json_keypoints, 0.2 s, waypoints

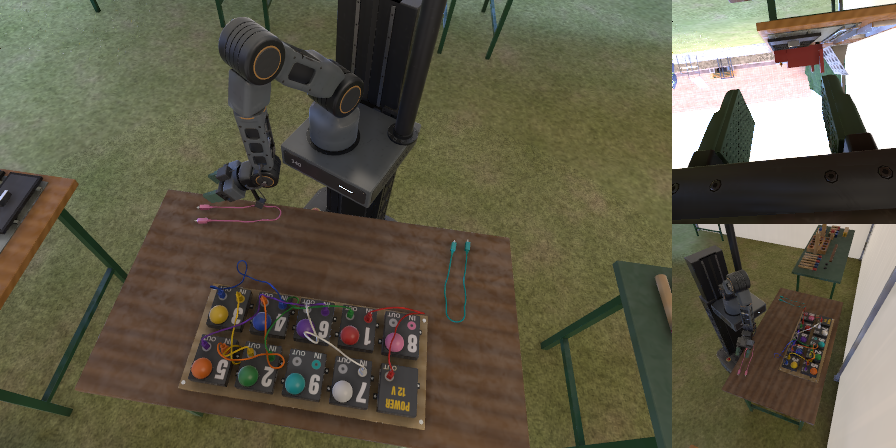R 377 -195 146, 41 -75 -51, 86 50 -4, 56. Base. Camera 785 443 1058, -46 -27 -84, -54 84 3
{"arm": {"points": [327.4, -104.9, 207.4, 344.2, -214.3, 147.6, 409.9, -176.3, 144.7]}, "base": [0.0, 0.0, 0.000]}

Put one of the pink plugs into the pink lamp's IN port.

{"arm": {"points": [310.2, -138.7, 166.4, 339.5, -245.5, 106.7, 401.1, -201.2, 106.1]}}
